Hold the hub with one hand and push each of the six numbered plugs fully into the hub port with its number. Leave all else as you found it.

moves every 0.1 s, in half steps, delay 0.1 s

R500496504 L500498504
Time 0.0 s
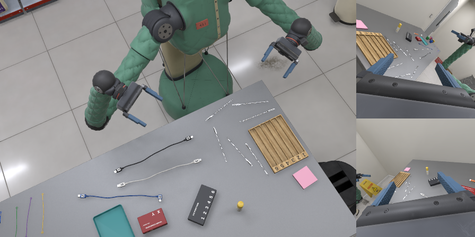C565 R455829404583529452449501414110e371930449 L578864467441524423422457546110e654954566

R500494504 L500496504
R500488504e502494500 L500488504e498494498
R502480504e502486500 L500480502e496486498
R500472504e502478502 L500472502e496478498
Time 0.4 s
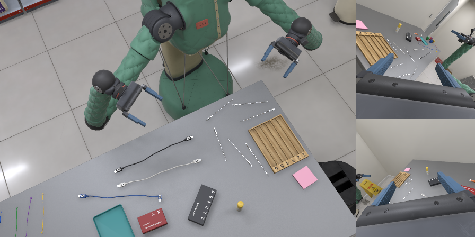C565 R455827404583529452449501414110e371929449 L578863467441524423422457546110e654953566

R500464504e502472502 L502466504e496470500
R500456504e502462500 L502458504e498462500
R502450504e500454500 L500450504e500456496
R500444504e496450498 L500444504e500452490
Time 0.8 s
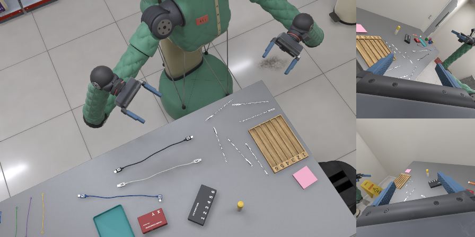C565 R455820404583529452449501414110e371922449 L578855467441524423422457546110e654946566

R500444504e498450498 L500446502e500452490
R500450504e500456500 L500450502e498458494
R502454504e500460500 L502454504e498460498
R500454504e500460500 L502454504e498460498
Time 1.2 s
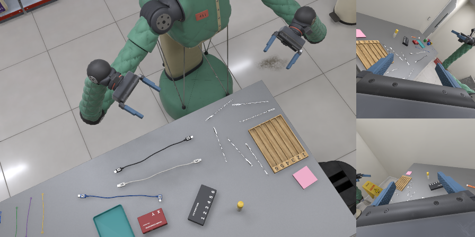C565 R455809404583529452449501414110e370911448 L578844466441524423422457546110e654935565

R500458504e502464500 L500458504e496464500
R500456504e502464500 L500458504e496462498
R500456504e502462500 L500458504e496462498
R500454504e500460500 L500456504e498460496
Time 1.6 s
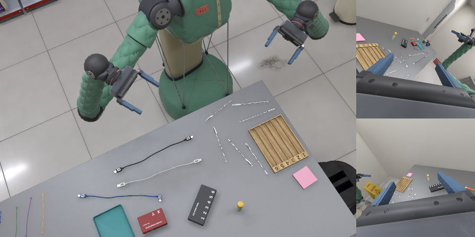C565 R455800404583529452449501414110e370902448 L578836467441524423422457546110e654926565

R500454504e500460500 L500456504e498460496
R502458504e502464500 L500458504e496464498
R502460504e502466502 L502460504e496464498
R500458504e502464502 L502458502e496464498
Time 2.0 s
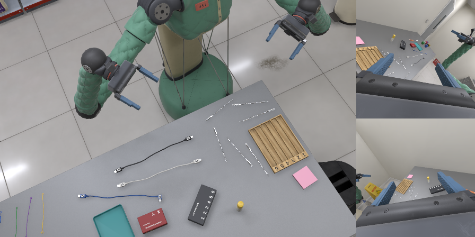C565 R455791404583529452449501414110e370893448 L578827467441524423422457546110e654918565

R500454504e502460500 L500454502e498460496
R500454504e502460500 L500456504e496460498
R500456504e502462500 L500456504e496462498
R500454506e500460500 L500454504e498460496
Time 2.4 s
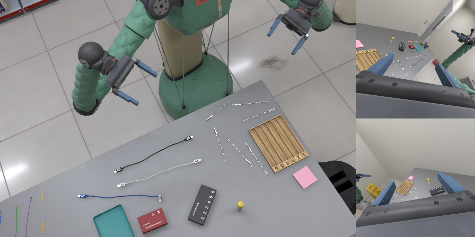C565 R455782404583529452449501414110e370884449 L578818466441524423422457546110e654909565

R500452506e500458500 L500454504e498460496
R502454504e500460500 L502456504e498460498
R502456504e502462500 L502456504e496460498
R500456504e502462500 L500456504e496462496
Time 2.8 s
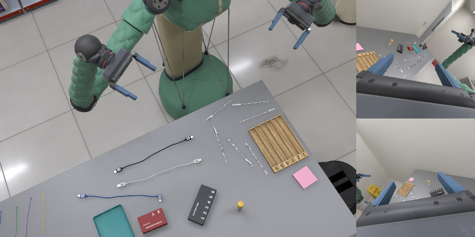C565 R455773404583529452449501414110e370875448 L578809466441524423422457546110e654899565

R500452504e500458500 L500452504e496458494
R500454504e502460500 L500456504e496460498
R500454504e502460500 L500456504e498460498
R500454506e500460500 L500456504e498460496
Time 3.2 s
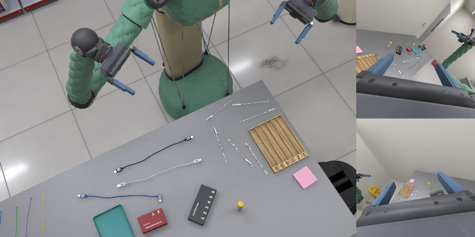C565 R455764404583529452449501414110e370866449 L578799466441524423422457546110e654890565

R500456506e500462500 L502456504e496462496
R500460504e504466502 L502460504e494466500
R502470504e508476504 L500470504e492472506
R502478504e506484502 L500480504e494482504
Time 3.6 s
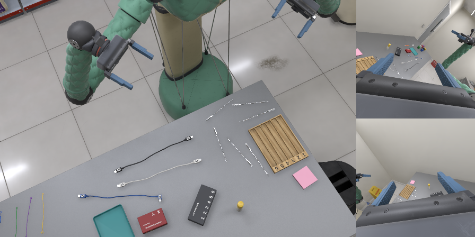C565 R455756404583529452449501414110e370857449 L578791466441524423422457546110e654881566

R500486504 L500488504e496492498
hold
hold
hold
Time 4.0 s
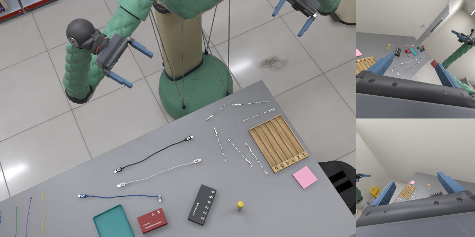C565 R455754404583529452449501414110e371855449 L578790466441524423422457546110e654879567

hold
hold
R508504494510500502473
R515516478524500501500
R521544464538502503500
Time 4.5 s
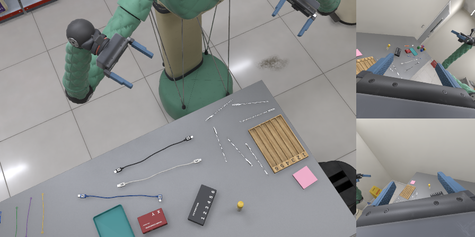C565 R455755403583530453449503414110e370854449 L578789466441524423422457546110e654879567

R525570453548502505500
R531592445554504507500
R531600441554508509500
R531606443556510511500
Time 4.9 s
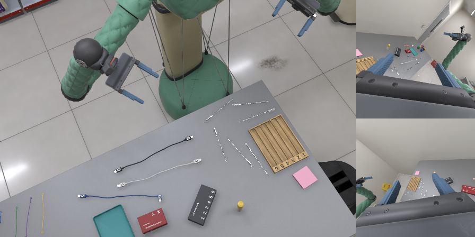C565 R461769392581547465447530420083e367851450 L578789466441524423422457546110e654879567

R529604445554512513500
R529604445550514515500e488466492
R527606445548516517500e496464486 L502496506
R527606445546516517500e502460480
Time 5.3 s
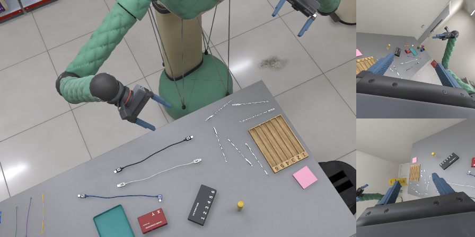C565 R467793379573565482438554443083e363846451 L578789466441524423422457546110e654879567

R527604447544518519500e517468470
R527608445544520521500e535486461
R525604445542520521500e555502453
R525606447539520523500e569518450
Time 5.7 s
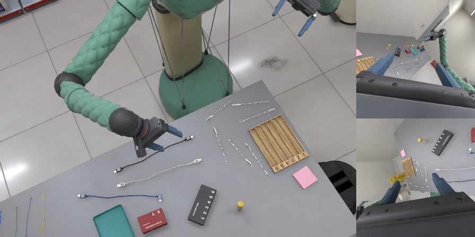C565 R473817366562579498424559473083e366840446 L578789466441524423422457546110e654879567

R527608447537520525500e581528448
R527602449533520525500
R527602449531520525500e575508452
R525604449531520527500e577502452 L498496506
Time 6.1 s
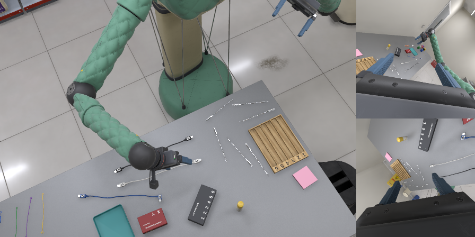C565 R478841354548587515412548501083e379844437 L578789466441524423422457546110e654879567

R523604449529520527500e579496452
R525604449525520527500e589504454
R525606449521520528500e595504454
R525606451519518526500e601504456
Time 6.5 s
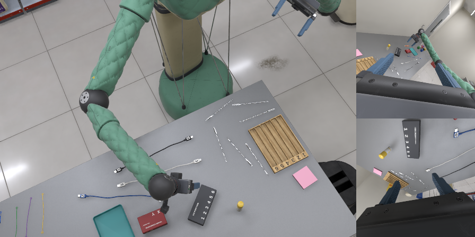C565 R484865342533590529407527523083e394843428 L578789466441524423422457546110e654878566

R523606449517516524500e613510459 L502496504
R523606453512514522500
R523606457510510518500
R519592466504506512500
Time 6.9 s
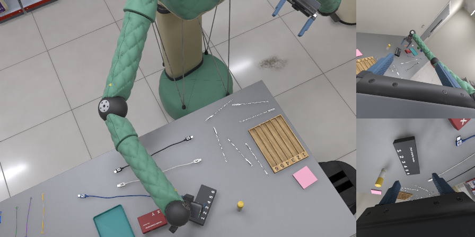C565 R488890331521590538407506537083e413845420 L578789466441524423422457546110e654878566

R515574476500504506500
R508552488
R506530498 L498496506
R502514502
